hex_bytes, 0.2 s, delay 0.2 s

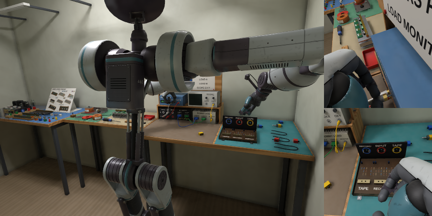R 431 338 1067, -59 81 8, 54 31 79, 9, tips 24 38 133, 26 80 135, 9 55 93. L 56 381 1641, 24 95 21, 91 -14 -38, 0, tips 25 -44 133, 27 -69 136, 9 -56 79. Base. Camera 1383, -1 24 97, 100 6 0

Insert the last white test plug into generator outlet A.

800800800800800800ECE80080080080080080080080080083A805813800800800FFE7FE7D87D98018267D9800800800800800800
